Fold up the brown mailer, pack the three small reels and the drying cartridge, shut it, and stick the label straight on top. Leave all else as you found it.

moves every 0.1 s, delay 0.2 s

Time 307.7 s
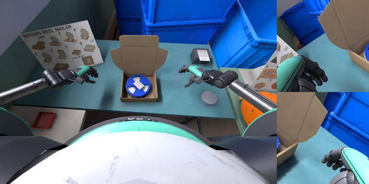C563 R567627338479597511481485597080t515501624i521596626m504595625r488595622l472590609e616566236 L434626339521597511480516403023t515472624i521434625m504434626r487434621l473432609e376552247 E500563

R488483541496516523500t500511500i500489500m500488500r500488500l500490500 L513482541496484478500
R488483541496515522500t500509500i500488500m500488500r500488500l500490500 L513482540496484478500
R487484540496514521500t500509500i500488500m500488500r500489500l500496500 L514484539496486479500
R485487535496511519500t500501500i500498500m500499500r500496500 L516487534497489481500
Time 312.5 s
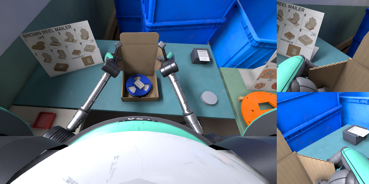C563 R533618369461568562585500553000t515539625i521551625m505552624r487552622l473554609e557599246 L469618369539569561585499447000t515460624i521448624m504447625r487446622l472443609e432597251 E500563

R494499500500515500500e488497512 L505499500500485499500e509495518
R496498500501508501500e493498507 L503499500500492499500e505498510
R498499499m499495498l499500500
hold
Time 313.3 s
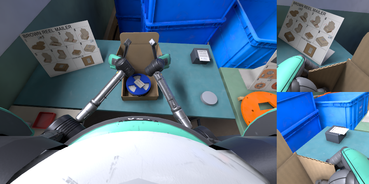C563 R531618369480568571596500528000t515539625i521551625m504552624r487552622l473554609e551598251 L471618369520569570596500472000t514460624i521448624m502447625r487446622l472443609e436595260 E500563

Rt500498500i500501500m500502500r500502500l501502500 Lt500501500i500498500m499499500r500498500l500498500
Ri500502499m500502499r500502499l500503500 Lt500501500i500498500m500498500r500498499l500497500
Rt500498499i500502499m500502499r500502499l500503500 Lt500502500i500497500m500498499r500498499l500497500
Rt500493500i500512500m500509500r500508499l500506500 Lt501508500i500491500m500489500r500494499l500494500
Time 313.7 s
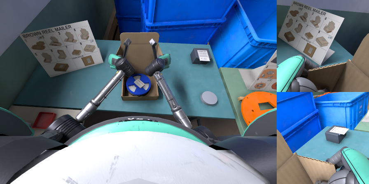C563 R531618369480568571596500528002t515537625i521553626m505555625r487555623l473556609e551598251 L471617369520568570596499472002t514462624i521446625m502445626r487443622l472441609e436595260 E500563

Rt500488500i500517500m500516501r501513499l499513500 Lt501514500i500486501m501486499r501489499l500488500
Rt500486500i500516500m500517501r501516499l500518499 Lt501514500i500485501m502483499r500483499l500487500
Rm500510501l501515499 Lt500510500m502491499r501488500l500488500
Rm500503500r500505500l502511498 Lm501497500r500495500l502488499
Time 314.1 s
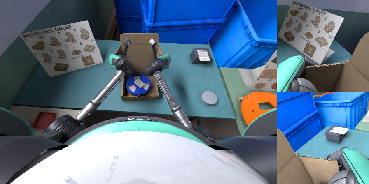C563 R531618369479567571596500528023t515529625i521567625m504567625r487565622l472568609e551598251 L471617369521568570596499472023t515472624i521435625m502433625r487434621l472430609e436595260 E500563

Ll502494499
Rl499498501 Li500499500l501502500
Rl499494501 Ll499507501
R502500500500496500500i499500501e510500500 L499500500500504500500
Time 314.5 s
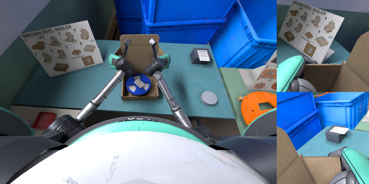C563 R531618369479567571596500528037t515521624i521573625m504573625r487574622l474582608e551598251 L471618369521568570596499472036t515479624i521428626m504427625r487426621l473418608e437595260 E500563

R504500500499489500500e524501498 L496500500500511500500i500500499
R505500500499483500500l500498501e531500495 L494500500500517500500
R505500500500481500500e533499494 L494501500500519500500l500501500
R506499500501481500500 L493500500500519500500
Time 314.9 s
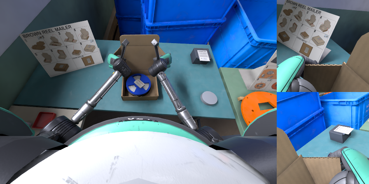C563 R532618369472568568593501538037t515521624i521573626m504573625r487573622l473576609e556598250 L470617369528568567593499462036t515479624i521427625m504428625r487426621l472424609e433595259 E500563

R507499501500482500500 L493500501500518500500
R507499502500482500500 L493499502500518499500
R507499502500481500500 L493499502500519499500
R513497498500482500500 L486497499500518499500
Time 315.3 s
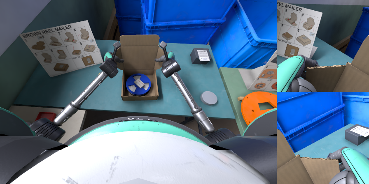C563 R534618369454568557579501562037t515521624i520573626m504573625r487573622l473575610e570597249 L469618370546568557579499438036t515479624i521427625m504428625r487426621l472425609e420592257 E500563

R525493493500483500500 L474493493500516499500e454474495
R536490487500484501500 L463489487500515500500e447464491
R544487483500485501500 L456487483500515500500
R537487485500489500500 L463488485500511499500
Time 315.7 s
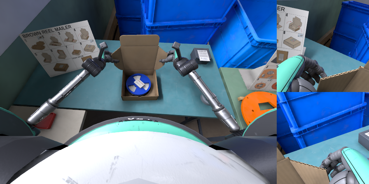C563 R541616367441568544560501580037t515521624i520573626m504573625r487573622l473575610e587591249 L461615367559568544561499420036t515479624i521427625m504428625r487426621l472425609e404585255 E500563

R519494492 L480494492
hold
hold
R500500501 L500500501
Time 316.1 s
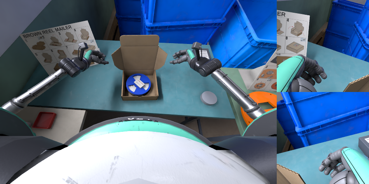C563 R553612363436567536550501587037t515521624i520573626m504573625r487573622l473575610e606578246 L449612363565567536550499414036t515479624i521427625m504428625r487426621l472425609e388571251 E500563

hold
hold
hold
hold
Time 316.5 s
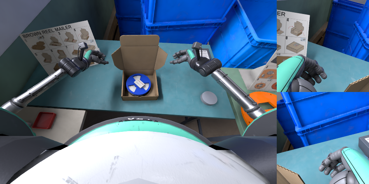C563 R553612362436568536550501587037t515521624i520573626m504573625r487573622l473575610e606578245 L449612363565567536550498414036t515479624i521427625m504428625r487426621l472425609e388571251 E500563

L500500500
hold
hold
Rt501507500i501509499m500508500r500509500l500508500
Rt502518500i500518500m500515501r501517501l502509499
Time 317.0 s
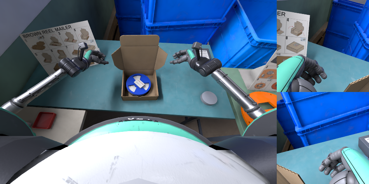C563 R553612362436568536550501587037t515521624i520573626m504573625r487573622l473575610e606578245 L449612363564567536550498414036t515479624i521427625m504428625r487426621l472425609e388571251 E500563

Ri500518500m500517502r501517501l501515497
Ri501517499m500518501r499517499l499515496
Ri502517497m500518500r498517498l496514496
Ri503517496m500518498r498517497l495513495
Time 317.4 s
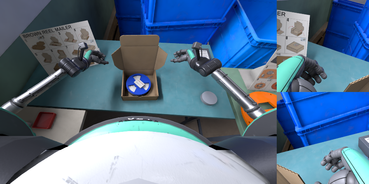C563 R553612362436568536550501587038t517536625i521590626m504588627r488590623l474587608e606578245 L449612363564567536550498414036t515479624i521427625m504428625r487426621l472425609e387571251 E500563

Ri502517495m500518497r498517495l495513494
Ri502517493m500518495r498517494l496512493
Ri501516492m500518494r498517493l496510493
Ri501513492m500517493r499516492l497508494
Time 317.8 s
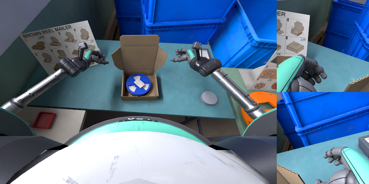C563 R553612362436568536550501587058t517539624i524611621m504611625r486611618l468605602e606578245 L449612363564567536550498414036t515479624i521427625m504428625r487426621l472425609e388571251 E500563

Ri501512492m500517492r499515490l497509492
Ri501512491m500516491r499514490l497508492
Ri501511490m500512492r499510492l498506493 Li500500501
Ri501509491m500509494r499507495l498506493 Lt515494500i500489501m500495502r500500501
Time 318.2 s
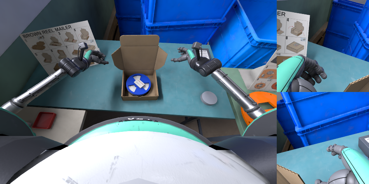C563 R553612362436568536550501587077t517539624i525629611m504633616r484631608l464616593e606578245 L449612363564567536550498414036t515479624i521427625m504428625r487426621l472425609e388571251 E500563

Ri501509491m500506496r499505496 Lt541474492i502467497m500481503r499487502l499496499
Rt500502499i501507493m500505497 Lt552453477i504446485m500447496r498462498l495482496
Rm500504497r500504496 Lt537439461i505444474m501432482r496445487l491469490
Rt500501500i500501498m500504497 Lt502437454i503465479m501443476r496445476l490462481
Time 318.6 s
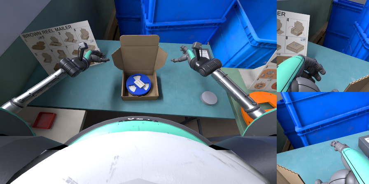C563 R553612362436568536550501587090t517539624i526642599m504645608r483641600l462623585e606578245 L449612363564567536550498414040t542466623i522406625m503416628r487419623l472423609e388571251 E500563

Rt503498501i500503496m500504497 Lt489459469i502485488m501470480l493471481
Rt505497501 Lt485480486i501494494m500488489
Rt499498500i501504495m500503497 Lt492496499i501496495r500495494l498492492
R499498500500499498500m500503498 L501499500499500499500t496499500
